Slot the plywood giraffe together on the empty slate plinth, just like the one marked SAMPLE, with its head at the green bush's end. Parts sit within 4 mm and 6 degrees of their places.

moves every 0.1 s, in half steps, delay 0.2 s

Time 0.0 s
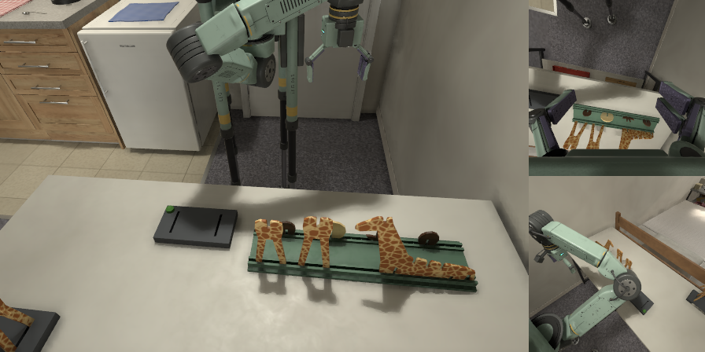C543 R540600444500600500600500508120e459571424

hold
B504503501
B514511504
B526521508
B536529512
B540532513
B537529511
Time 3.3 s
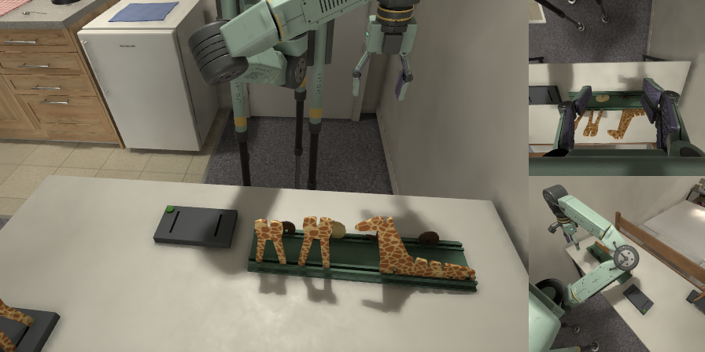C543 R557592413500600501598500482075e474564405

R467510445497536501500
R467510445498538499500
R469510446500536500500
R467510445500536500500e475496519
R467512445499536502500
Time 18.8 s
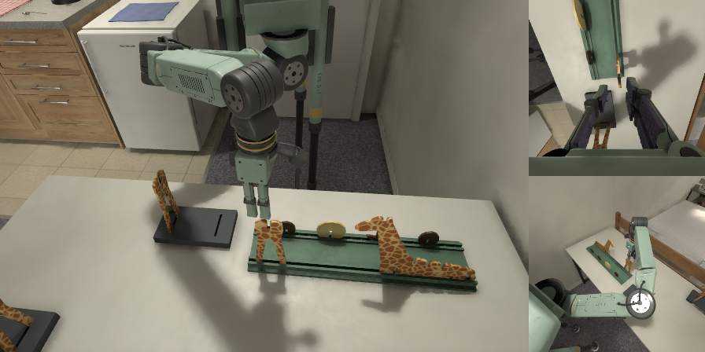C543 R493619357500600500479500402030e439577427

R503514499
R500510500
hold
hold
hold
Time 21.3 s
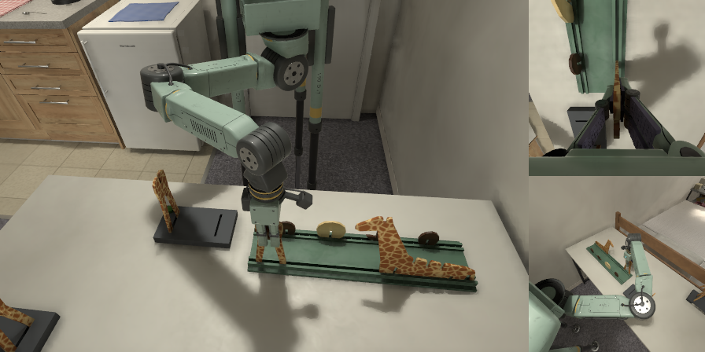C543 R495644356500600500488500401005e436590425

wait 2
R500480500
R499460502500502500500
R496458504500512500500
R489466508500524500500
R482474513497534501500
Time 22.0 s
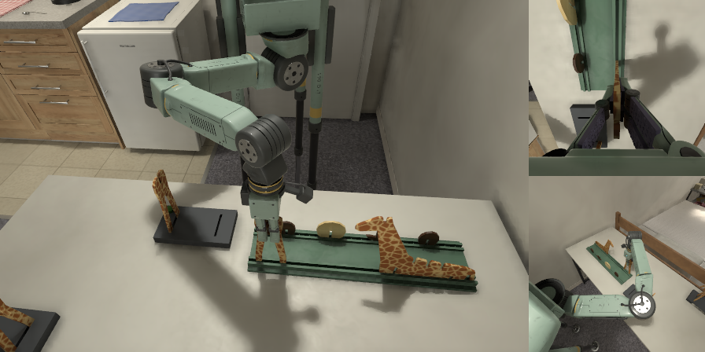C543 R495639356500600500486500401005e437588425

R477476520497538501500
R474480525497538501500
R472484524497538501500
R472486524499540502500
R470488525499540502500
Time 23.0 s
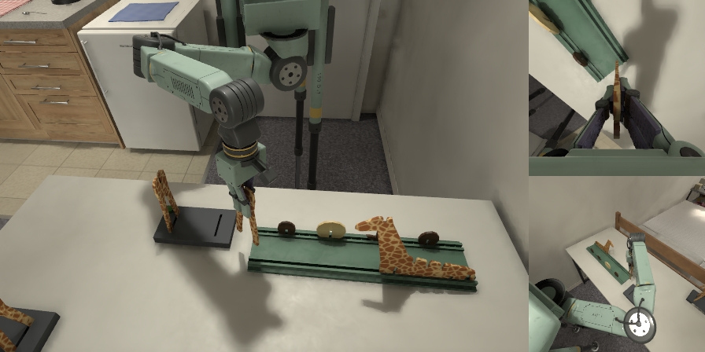C543 R482630368497600496427495432005e430579441

R469496527499538502500
R469496527501538503500
R471498528501538503500
R471500528500540504500
R470502525498538504500
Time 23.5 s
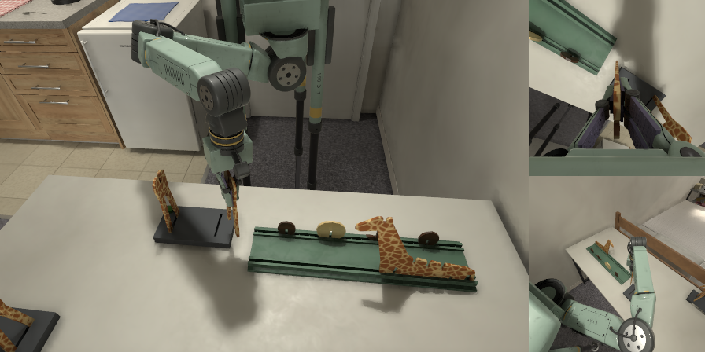C543 R474629375493600497408492462005e428575450

R470504525499538502500
R470506525501538503500
R475510523501534503500
R482514518501530503500e495504515
R487516512501524503500e492514507
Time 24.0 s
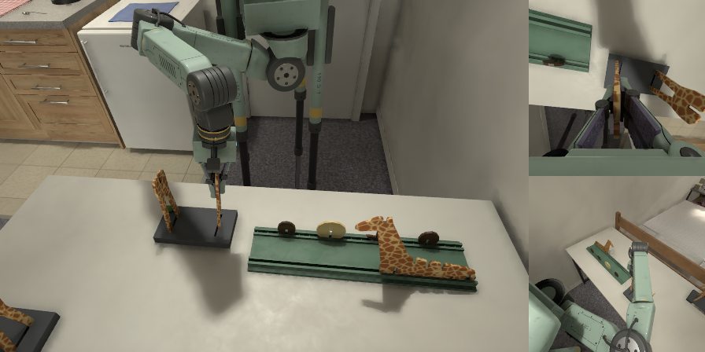C543 R466630382490599500401490496005e427571459

R493516505501516503500e492520498
R496514503e493520496
R500514500500502500500e491524496
R500510500e495518497
R502506501
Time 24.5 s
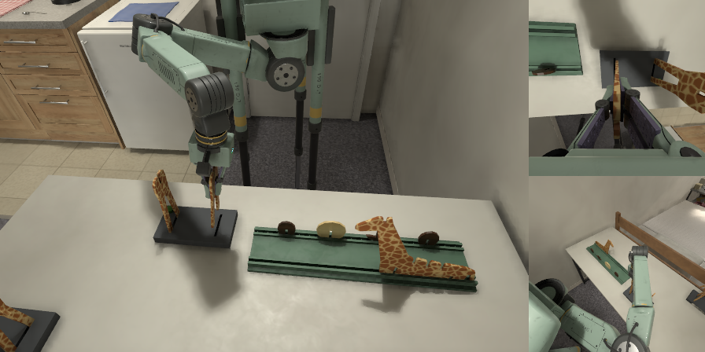C543 R464634384488599502401488511005e425574461

hold
hold
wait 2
R498504499
R498510499500502500500
R501512498
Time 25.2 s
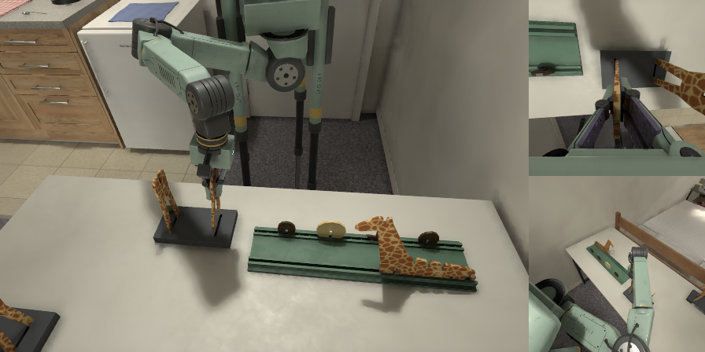C543 R464635384488599502401488512005e424577461

R503512499
R500512500
R500512500
R500512500
R500510500
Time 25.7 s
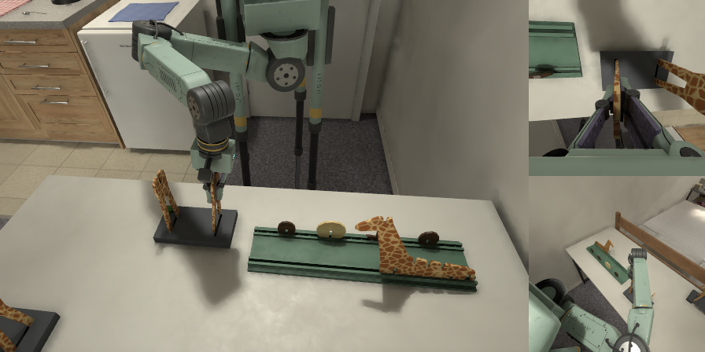C543 R464638384488599502401488512005e424578460

R498510499497500501500
R498510499
R500508500500500500500
R504504500
R507502499
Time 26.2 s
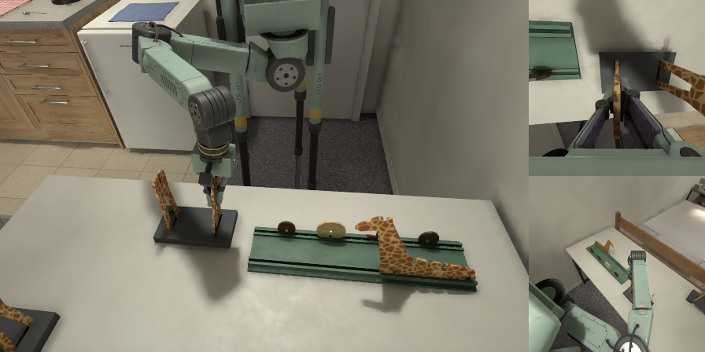C543 R464641384488599501402488512005e423579460

R507502499
R505502498
R502502501499500497500
R497500501497500492500
R493500501499500488500
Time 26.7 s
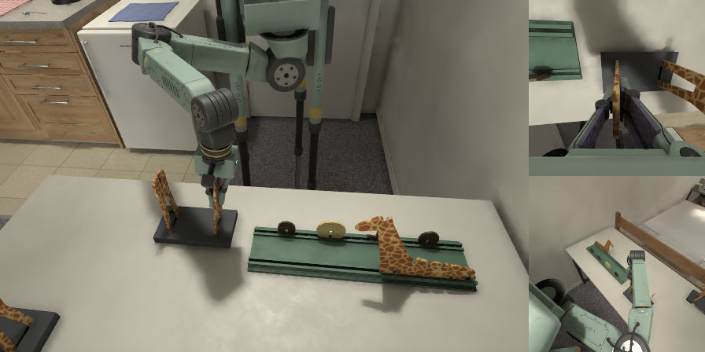C543 R465641384487599501402487512005e424579459

R491500500499500488500
R490502502498500490500
R488502501498500490500
R488502501500500491500
R491504500499500493500
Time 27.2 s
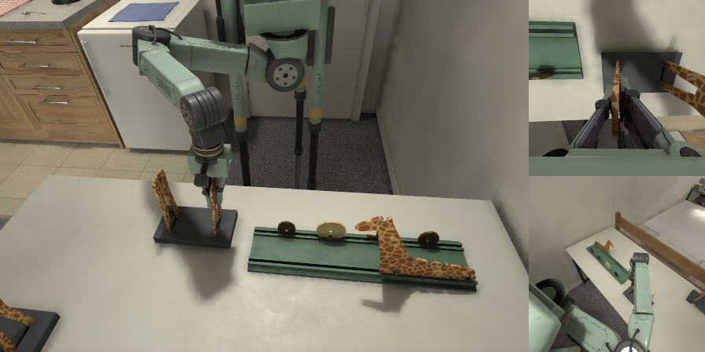C543 R463642384495600500401495512005e422582463

R493508501
R496510500
R498512499
R500512500
R500512500
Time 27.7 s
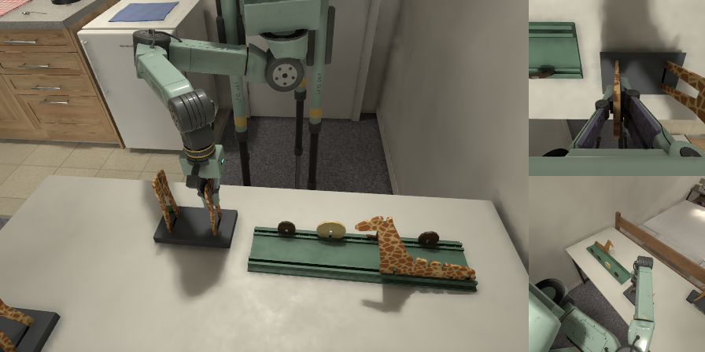C543 R461643384500600500401500512005e421585466

hold
hold
R500500500
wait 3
R500500500500500500511
hold
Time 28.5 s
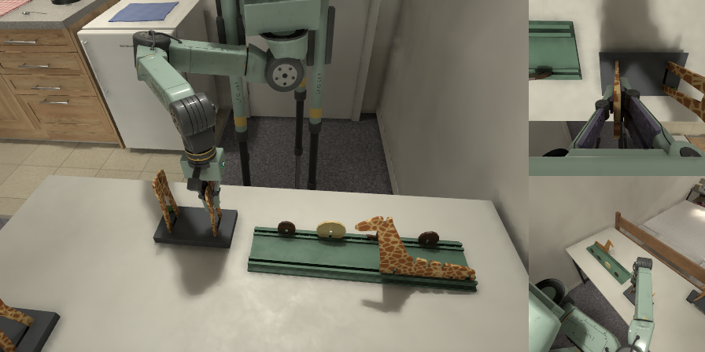C543 R461645384500600499401500512005e421586466

hold
hold
hold
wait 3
R500480500
R500458500
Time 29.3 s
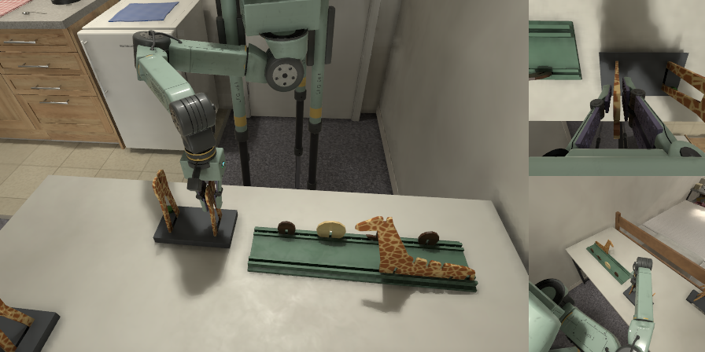C543 R461645384500600499401500512017e421586466

R500434500
R503420499
R521414497500490500500
R546418494500480500513
R573438487502472501500
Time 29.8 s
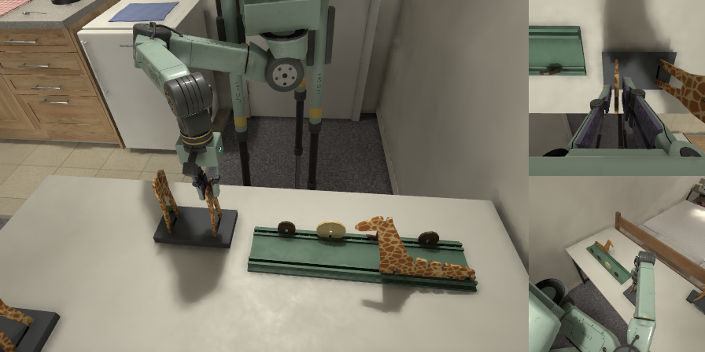C543 R461632384500600499401500513017e422580466

R597454481502466501500
R606468479501466498500
R610472481501464498500
R608476480500464500500
R612480478500464500500
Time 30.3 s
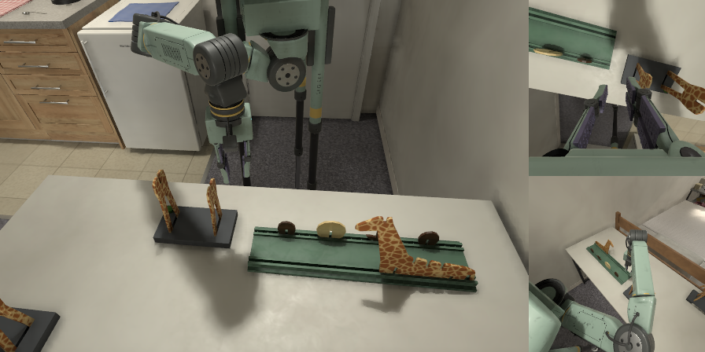C543 R482616381500600500401500487030e428571452

R613484476501464498500
R610486477499464497500
R610490477498464499500
R608494476498464499500
R612496473500464500500
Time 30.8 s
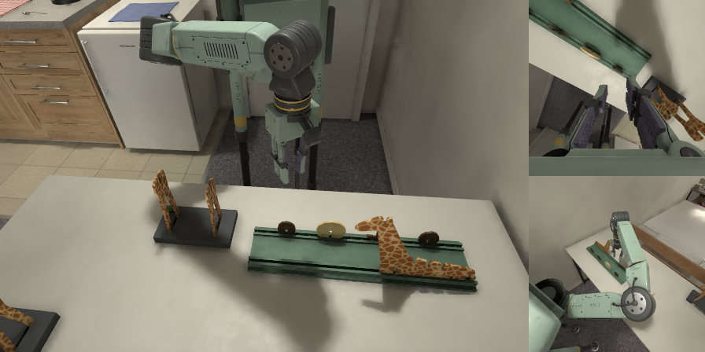C543 R511611375500600500411500455030e442567430

R608500471501466498500
R608506471499466497500
R610514468498464499500
R605522465498464499500
R606530463498464499500
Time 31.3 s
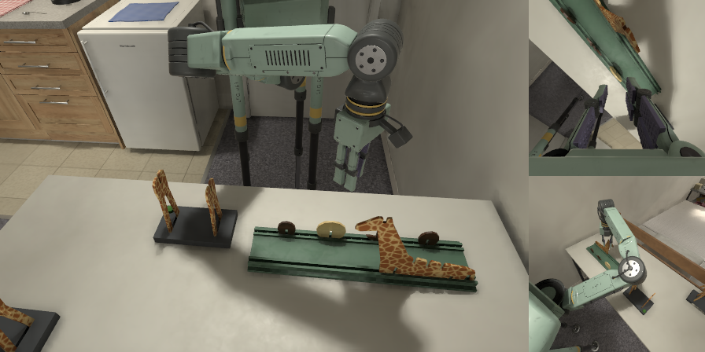C543 R540611367500600501430501429030e463566410

R596540461498464499500
R589552460498464499500
R576568455499464497500
R561580454499466497500
R538582459498470499500
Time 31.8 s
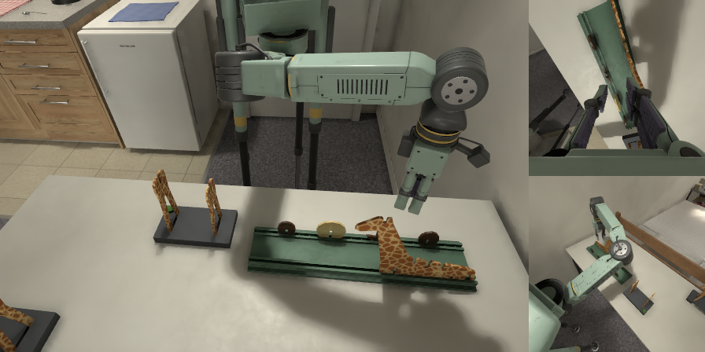C543 R567619358499600501457500410030e487572396

R522578464498472499500
R507564472498478499500
R499550479498484499500
R496532489498490499500
R496520494
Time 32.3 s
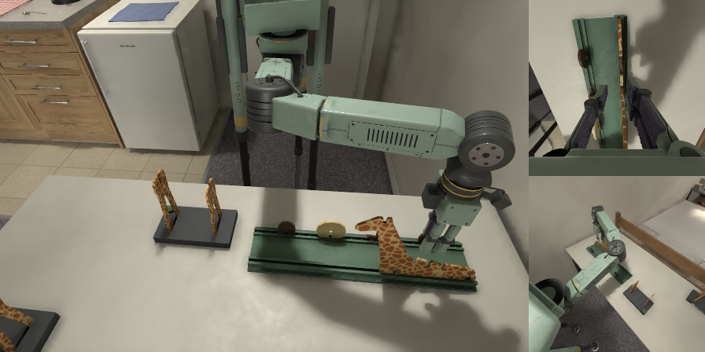C543 R577639348499600501483501401030e498584390

R498512499
R500506500
hold
hold
R496514498498500499500
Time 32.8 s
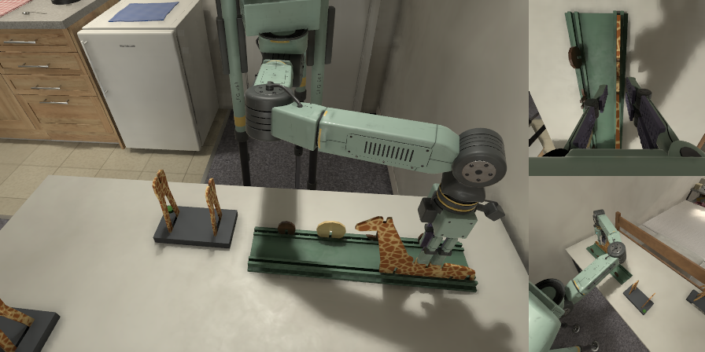C543 R577644346500600500488500401030e498587390

R495530497
R495546497
R498554499501500498488
R500550500
R501536498
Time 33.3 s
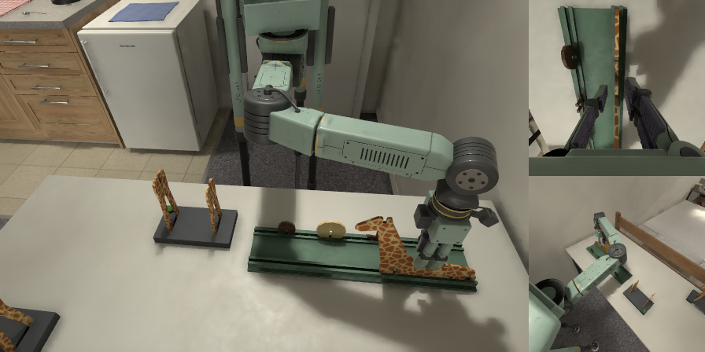C543 R576650346500600499488499401030e496590389

R502522501
R500512500
hold
hold
R500500500500500500482
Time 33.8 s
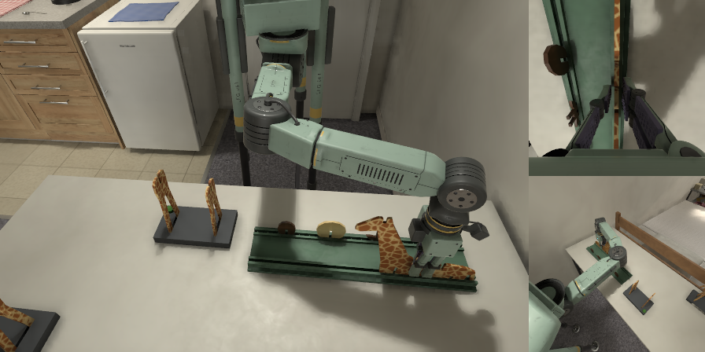C543 R576659346501600500488500401018e496594389

hold
hold
hold
hold
hold
